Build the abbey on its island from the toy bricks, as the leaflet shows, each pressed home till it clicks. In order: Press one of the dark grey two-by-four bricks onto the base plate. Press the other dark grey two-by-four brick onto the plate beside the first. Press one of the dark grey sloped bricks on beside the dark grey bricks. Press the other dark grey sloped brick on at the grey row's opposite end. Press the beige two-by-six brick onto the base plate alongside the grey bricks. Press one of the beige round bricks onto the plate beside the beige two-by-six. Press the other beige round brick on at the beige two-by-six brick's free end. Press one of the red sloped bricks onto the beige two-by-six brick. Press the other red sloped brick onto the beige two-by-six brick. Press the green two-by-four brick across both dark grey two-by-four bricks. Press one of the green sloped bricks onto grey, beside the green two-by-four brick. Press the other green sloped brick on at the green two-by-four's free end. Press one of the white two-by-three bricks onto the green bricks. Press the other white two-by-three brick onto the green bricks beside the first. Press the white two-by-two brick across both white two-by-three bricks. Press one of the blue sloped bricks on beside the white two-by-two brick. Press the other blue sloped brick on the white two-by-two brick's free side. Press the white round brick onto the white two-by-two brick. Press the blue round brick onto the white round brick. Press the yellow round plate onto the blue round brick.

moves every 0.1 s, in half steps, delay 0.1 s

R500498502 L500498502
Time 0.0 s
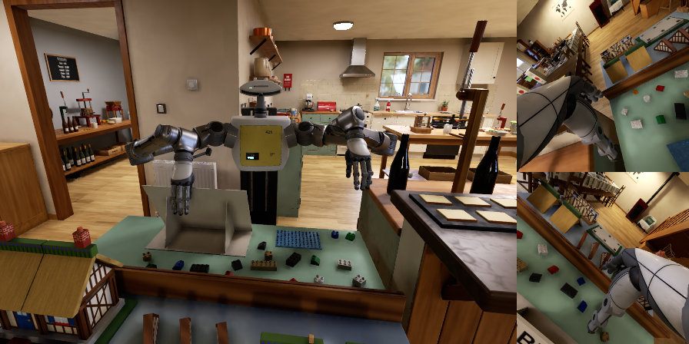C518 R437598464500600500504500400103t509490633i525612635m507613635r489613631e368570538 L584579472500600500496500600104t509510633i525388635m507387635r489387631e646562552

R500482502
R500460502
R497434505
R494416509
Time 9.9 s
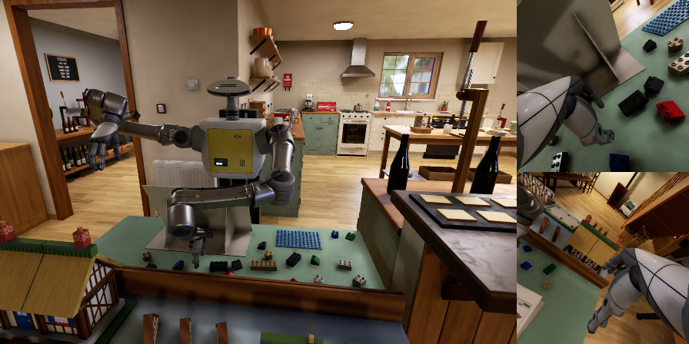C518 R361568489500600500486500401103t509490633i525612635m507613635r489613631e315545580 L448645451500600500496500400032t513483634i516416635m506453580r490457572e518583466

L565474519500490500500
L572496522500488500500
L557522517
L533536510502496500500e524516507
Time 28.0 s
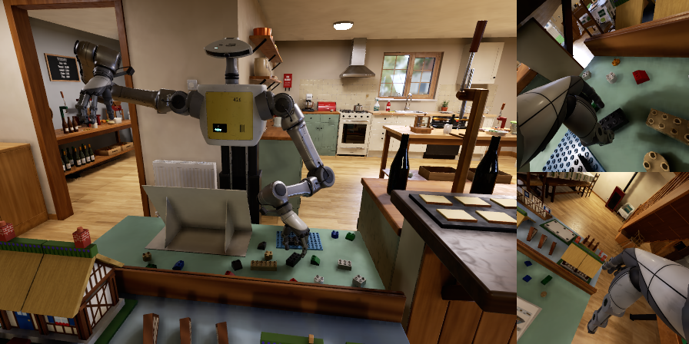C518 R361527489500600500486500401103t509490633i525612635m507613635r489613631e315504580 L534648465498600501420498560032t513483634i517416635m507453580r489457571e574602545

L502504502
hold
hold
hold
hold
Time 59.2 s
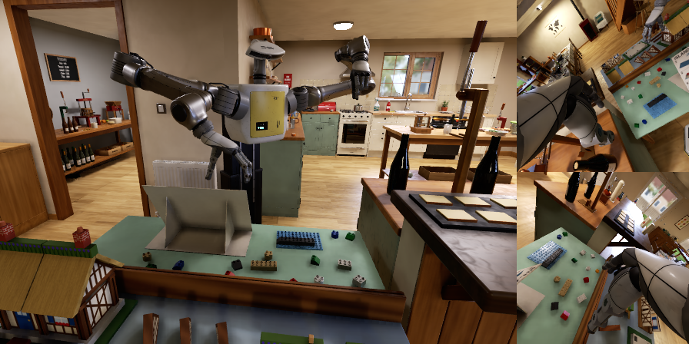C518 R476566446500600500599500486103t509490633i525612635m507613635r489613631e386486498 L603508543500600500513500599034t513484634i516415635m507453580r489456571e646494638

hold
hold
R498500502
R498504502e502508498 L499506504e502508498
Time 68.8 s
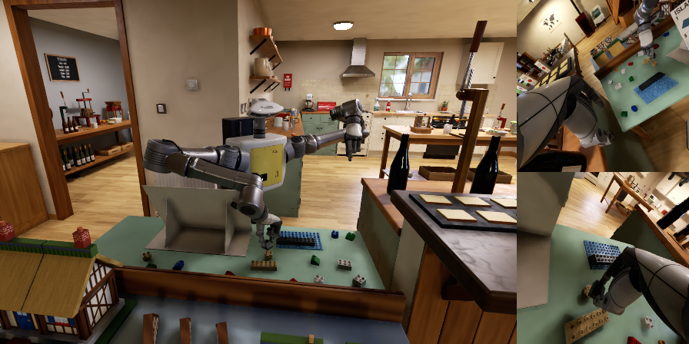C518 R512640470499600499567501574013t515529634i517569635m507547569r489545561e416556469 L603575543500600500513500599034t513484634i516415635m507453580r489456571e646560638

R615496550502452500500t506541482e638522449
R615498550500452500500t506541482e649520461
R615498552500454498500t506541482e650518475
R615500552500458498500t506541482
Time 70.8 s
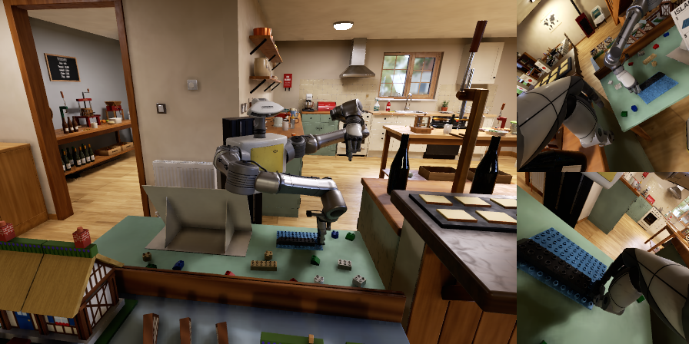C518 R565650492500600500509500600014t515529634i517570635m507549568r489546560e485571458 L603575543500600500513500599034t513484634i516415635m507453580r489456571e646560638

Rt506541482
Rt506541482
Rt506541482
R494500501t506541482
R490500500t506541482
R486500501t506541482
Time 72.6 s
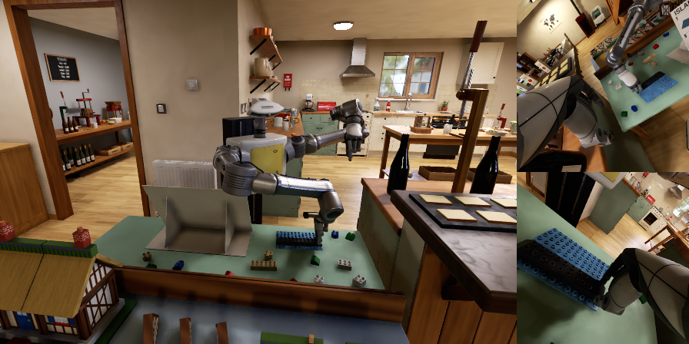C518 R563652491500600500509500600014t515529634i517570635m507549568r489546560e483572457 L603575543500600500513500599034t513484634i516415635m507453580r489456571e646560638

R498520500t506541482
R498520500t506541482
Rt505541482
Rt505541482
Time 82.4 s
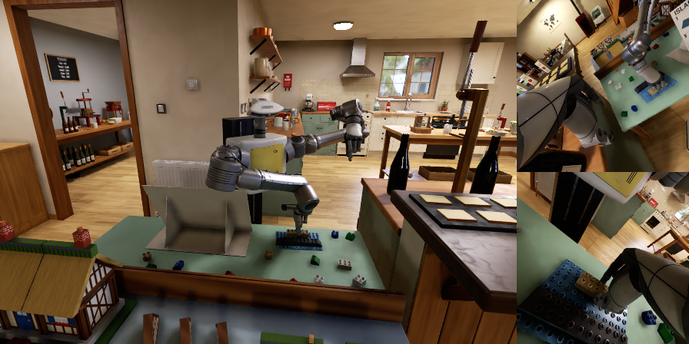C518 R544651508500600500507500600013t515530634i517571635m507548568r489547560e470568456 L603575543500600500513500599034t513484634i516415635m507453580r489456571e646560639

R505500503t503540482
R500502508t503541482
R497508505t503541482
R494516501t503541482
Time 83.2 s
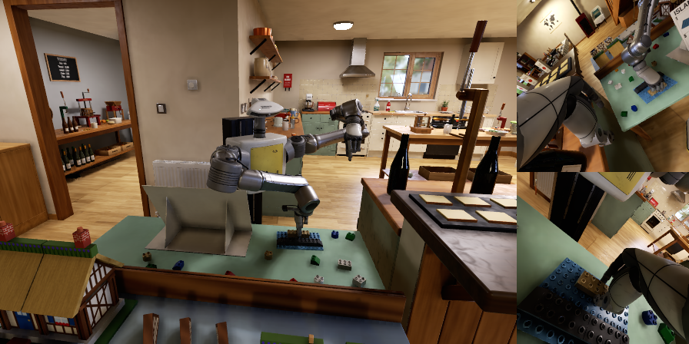C518 R545653509501600500507500600013t515530634i516570635m507548568r489547560e471569456 L603575543500600500513500599034t513484634i516415635m507453580r489456571e646560639

Rt505541481i508459479
Rt505541481
R496520501t504532488i506467487
R494510501t501511497i502488497
R494502501t500499500i500500501
R496498501i500501500
R496494501
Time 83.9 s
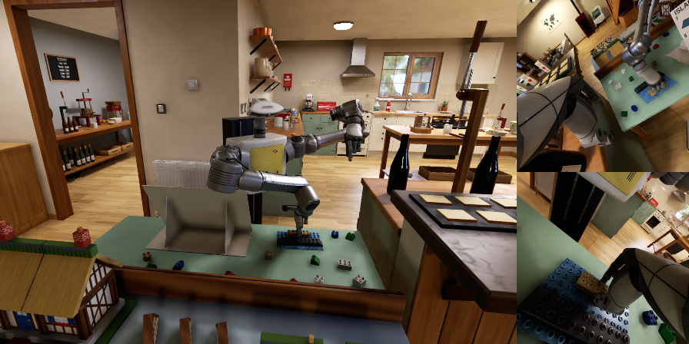C518 R545653509500600500507500600015t515528634i516571635m507548568r489547560e471569456 L604575543500600500513500599034t513484634i516415635m507453580r489456571e646560638

R496490501t500500499i500500499
R496484501t500498500i500502500
R499474504t499494500i500507500m500499504r500499503e500482502
R500468510i500507501m500499506r500497507e503474504
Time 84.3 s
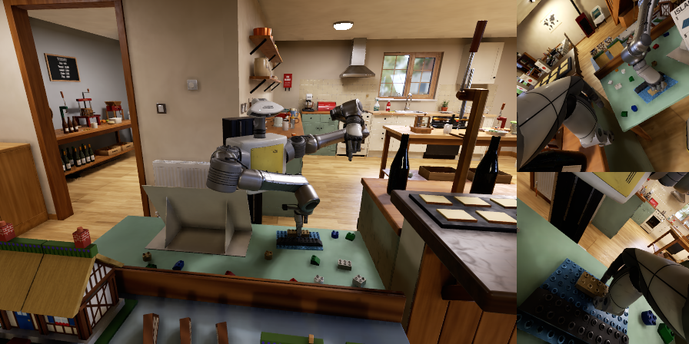C518 R544651508500600500507500600018t515527633i516574635m507548568r489547560e470568456 L603575543500600500513500599034t513484634i516415635m507453580r489456571e646560638

R501476524t499497500i500504500m500500506r500497507e511484504
R501490535m500500507r500498507
R500504531i500499500m500500506
R500516518m500499505r500500503
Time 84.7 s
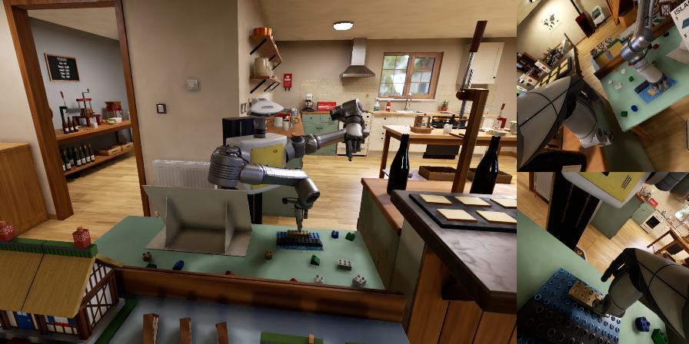C518 R545646513500600500507500600025t514522634i516579635m507548575r489544568e472564457 L603575543500600500513500599034t513484634i516415635m507453580r489456571e646560638

R499532506
R498542500t500500501r500500501
R496546499
R496558501e512536498
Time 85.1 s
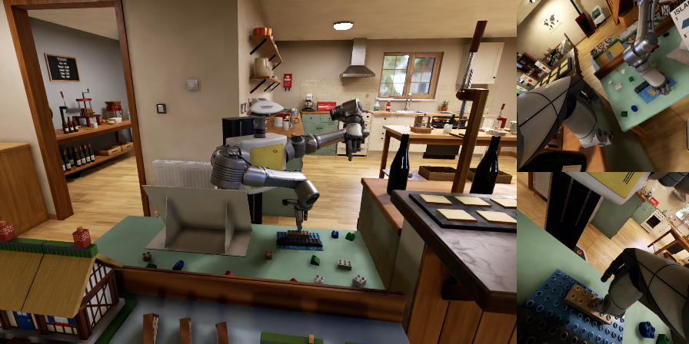C518 R545650515500600499508501600023t514524633i516579635m507547580r489544571e474566456 L603574543500600500513500599034t513484634i516415635m507453580r489456571e646560638

R502502498500500500500t499496502i500501500e498502498
R501500496t499496503e496506499
Rt499495502e491516496
L493492504
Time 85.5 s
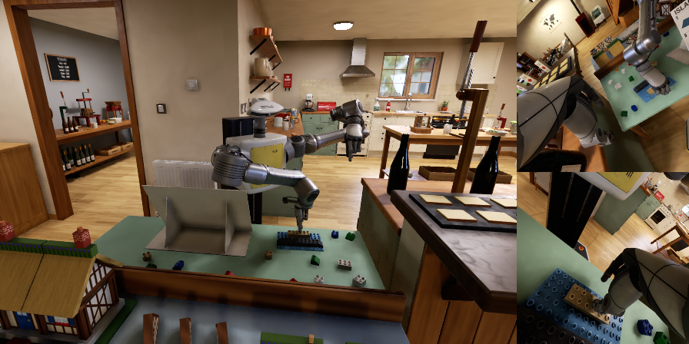C518 R546650514500600494508506600025t514522634i516580635m507547580r489544571e475564457 L604575543500600500513500599034t513484634i516415635m507453580r489456571e646561638

hold
R496498501506500501500t499495500i500502500
R498478498511500502500t499493500i500504500
R498460498513498501500t499493500i500504500
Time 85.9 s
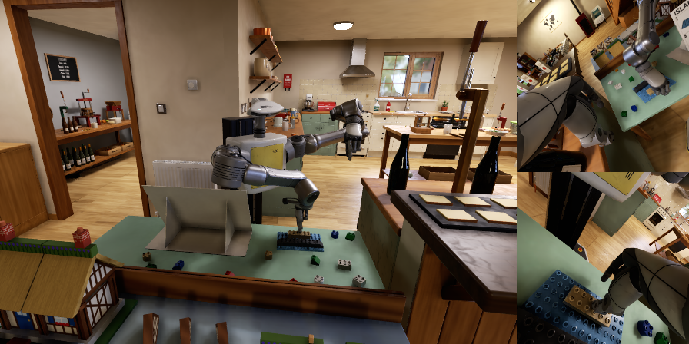C518 R546649515501600497508503600027t513520635i516580635m507547580r489544571e474565457 L603574543500600500513500599034t513484634i516415635m507453580r489456571e646560639

R498456498t500497500
R496468501502500500500t500501499
R498484500t500503499
hold
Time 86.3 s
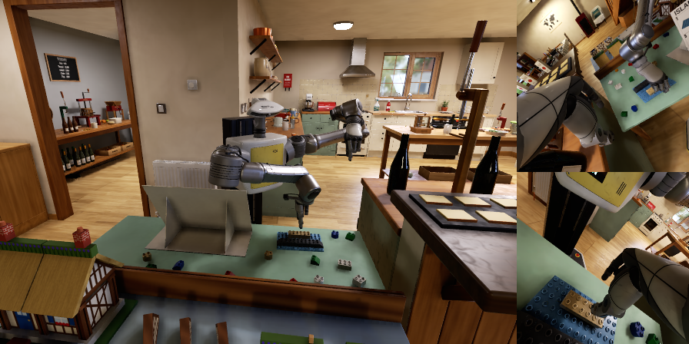C518 R546642515500600502507498600034t513515635i516584635m507547580r489544571e472564456 L603574543500600500513500599034t513484634i516415635m507453580r489456571e646560639

hold
hold
Ri500501500m500500501
Rt499495501i501507501m499501509
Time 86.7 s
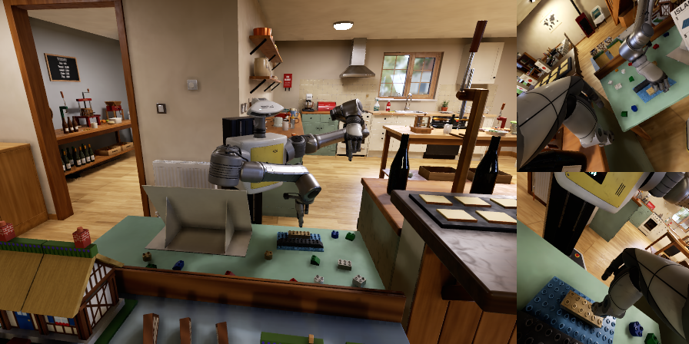C518 R546641514500600502507498600032t513517634i516584635m507547580r489544571e472564456 L603574543500600500513500599034t513484634i516415635m507453580r489456571e646560639

Rt498486501i504514501m498507529
Rt496478500i506522500m498535548
Rt497479498i507518499m499560544
Rt498486498i506511499m501556524
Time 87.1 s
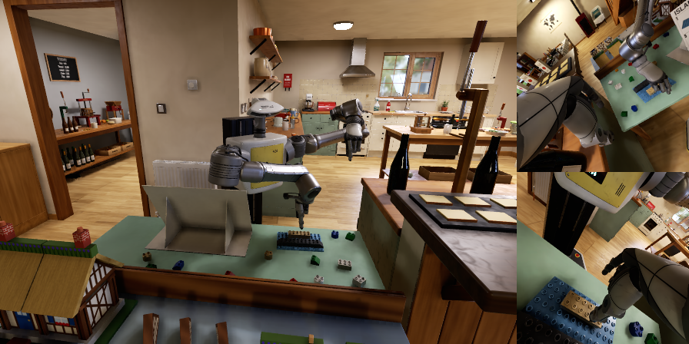C518 R546641514500600502507498600069t510499635i521603636m503565622r489544571e472564456 L603574543500600500513500599034t513484634i516415635m507453580r489456571e646560639

Ri504506499m503531505
Rm502513500
Rm501505500
R496496499t501504500i500497500m500495500e502494502
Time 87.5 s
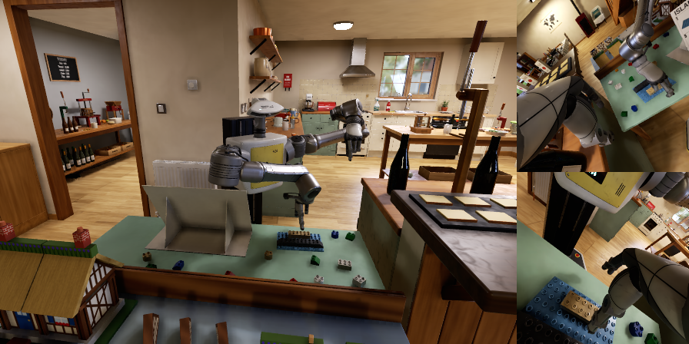C518 R546641514500600502507498600103t509490633i526612635m507611635r489544571e472564456 L603574543500600500513500599034t513484634i516415635m507453580r489456571e646560639

R490494490498500500500t501507501i500493501m500489500
R478494474496500501500t502510501i500491500m500488500
R462494453496498501500t502510500i500490500m500490500
R445494434498496500500t502511500i500490500m500490500e436500497
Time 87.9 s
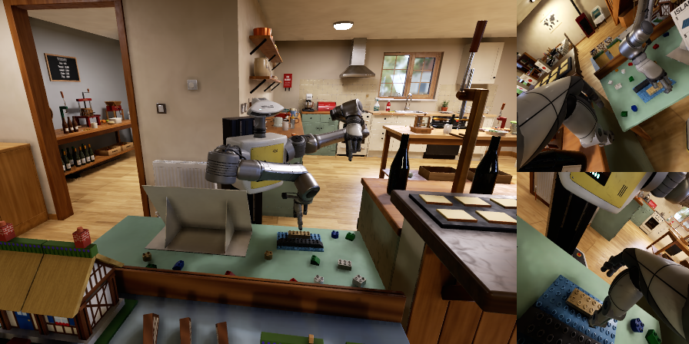C518 R543640511500600500507500600087t510498634i526603636m507601635r489544571e469562457 L604575543500600500513500599034t513484634i516415635m507453580r489456571e646560639

R429496417500494500500t502510500i500490500m500489500e416500499
R419496407500492500500t502510500i500490500m500489500e413500504
R416498401500492500500t502510500i500489500m500495500e416500507
R420502402500492500500t501504500i500496500m500496500e426502509
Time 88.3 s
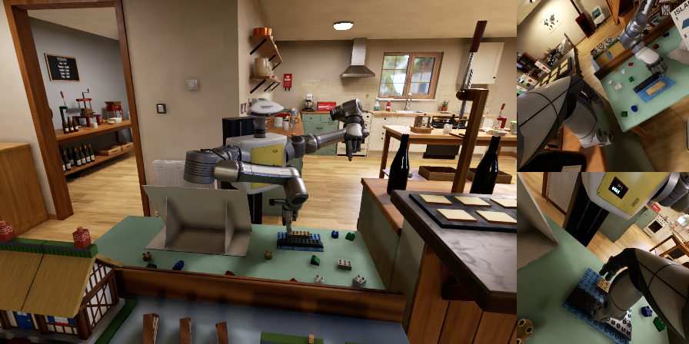C518 R528640493500600500502500600061t512511634i526590636m507587635r489544571e452562457 L603574543500600500513500599034t513484634i516415635m507453580r489456571e646560639

R426508409498494502500t500503500i500496500e443502510
R435516422498496502500
R451524441t500509499i499494499m500495499r500500498
R467530462498498502500t500501500i500499500m500499500r500500501
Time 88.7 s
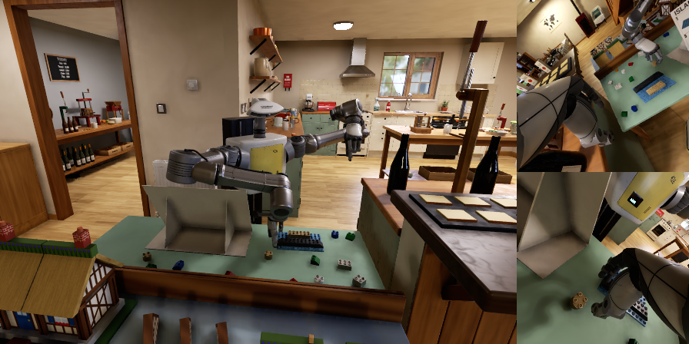C518 R513642475501600501499499600053t513516634i526585636m507585635r489544571e438562459 L603574543500600500513500599034t513484634i516415635m507453580r489456571e646560639

R484528481m500501500r500500501
R495520495t500497500r500500501
R500510502t500499500
hold
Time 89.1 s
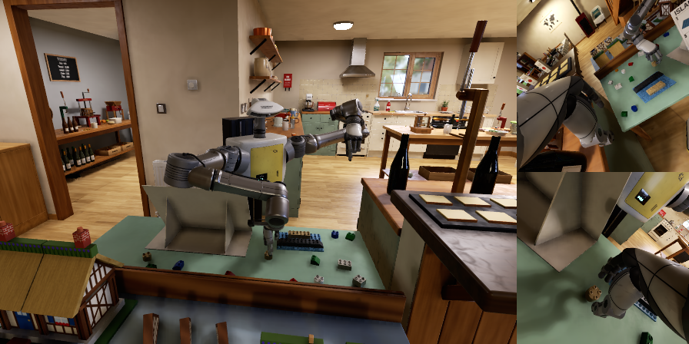C518 R510648471500600501498499600051t513517634i526584636m507585635r489544572e436565459 L603574543500600500513500599034t513484634i516415635m507453580r489456571e646560638

R498498502
hold
hold
R498508500500500498500t500501500i500498500m500499500
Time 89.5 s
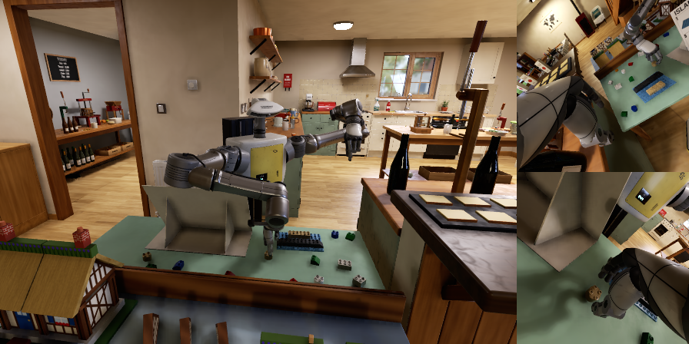C518 R510648471500600500498500600051t513517634i526584636m507585635r489544571e436566459 L603574543500600500513500599034t513484634i516415635m507453580r489456571e646560638

R498516502t501505500i500495500m500496500
R498522502i500495500m500495500
R498524502i500494499m500495500
R498520500t501503500i500494500m500495500
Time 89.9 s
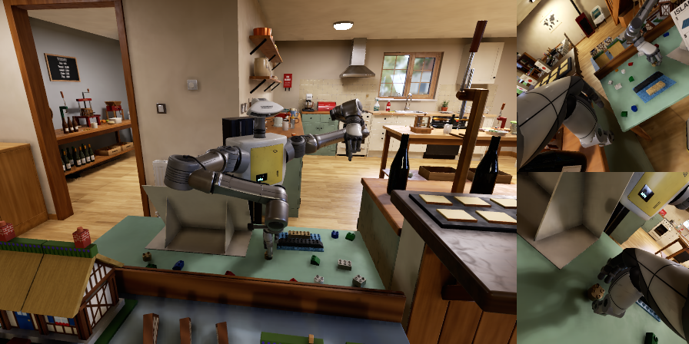C518 R510651471500600500498500600043t514521634i526580636m507581635r489544571e436567459 L603574543500600500513500599034t513484634i516415635m507453580r489456571e646560638

R498512500t500503500i500495500m500495500
R500504502t500503500i500496500m500495500
Rt500503500i500495500m500495500
Rt501503500i500495500m500495500
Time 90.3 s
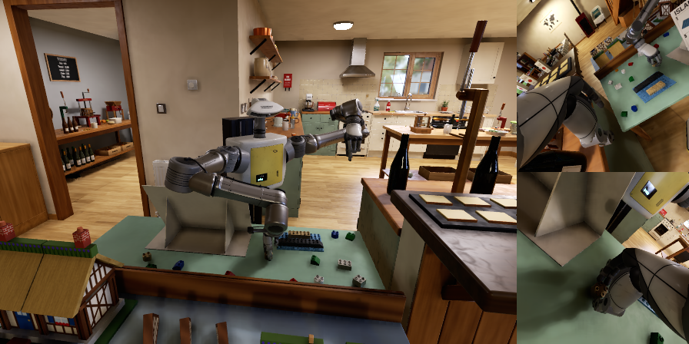C518 R510654471500600500498500600034t514524634i526573635m507575635r489544571e436569458 L603574543500600500513500599034t513484634i516415635m507453580r489456571e646560638

Rt501503500i500495500m500495500
Rt501503500i500495500m500495500
Rt500499500i500499500m500495500
Rm500495500
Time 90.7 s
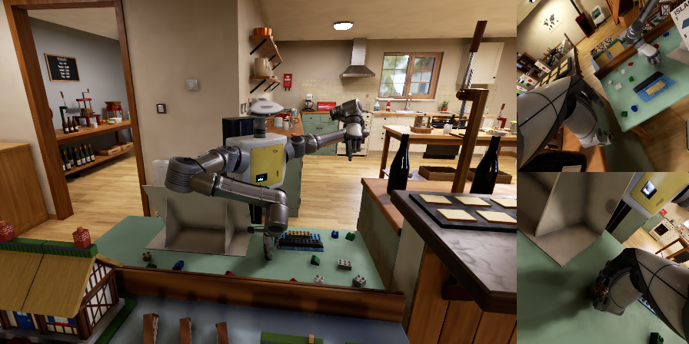C518 R510654471500600500498500600027t514526634i526569636m507569635r489544571e436569458 L603574543500600500513500599034t513484634i516415635m507453580r489456571e646560638

Rt501509499i499495499m500497499
R498496500t503526493i498488496m500492496r500500497
R498488502t502525494e504492499
R501474506t502525492i498487495m500490495r500500497e504482501
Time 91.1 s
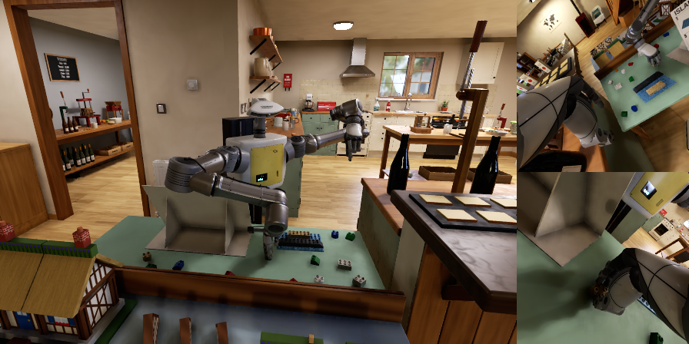C518 R510654471500600500498500600024t515527634i526568636m507567635r489544570e436569459 L603575543500600500513500599034t513484634i516415635m507453580r489456571e646560638

R509458523498498500500t503529490i498484494m499488494r500500497
R517446541498494500500t503531489i497483494m499487494r500500497
R531446571500490500500t503531489m499486494r500500497
R542458595502488500500t503534487i496482493m499485493r500501497
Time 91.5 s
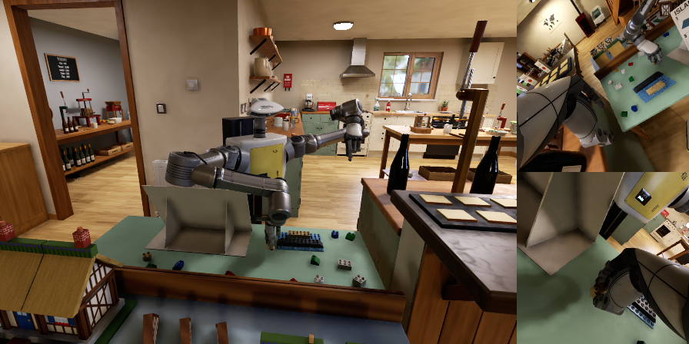C518 R513644477500600499495501600023t515528634i526568635m506567635r489544566e437564459 L603574543500600500513500599034t513484634i516415635m507453580r489456571e646560639

R550472610502486502500t504537485i497479492m499483492r500501497e571488489
R552484612500486500500t505541482i497477491m499481491r500501497e580488489
R546502603500490500500t505541482r500501497
R536520586502492500500t504540482i494476490
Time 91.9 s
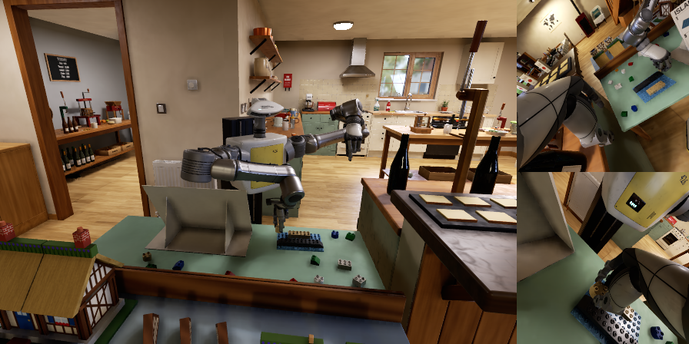C518 R524640500500600499485501599021t515530633i528568636m505565634r489545562e450561457 L603575543500600500513500599034t513484634i516415635m507453580r489456571e646560638

R522540555t504539483r500501499
R509550525t504539482m502484491r500501499
R502542508t504539482e516526497
R498528500t504540482
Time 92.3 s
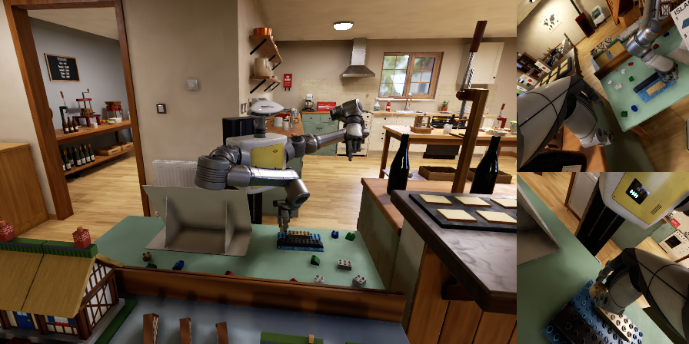C518 R528648509499600500483500599021t515530633i526569636m506566634r489546560e461566456 L603575543500600500513500599034t513484634i516415635m507453580r489456571e646560638

R498512500t504539483i496474489m499484492
Rt501519492i499486495m499493499
Rt501520490i498483493m499492498
Rt497485507i500505502m500510507r500497511
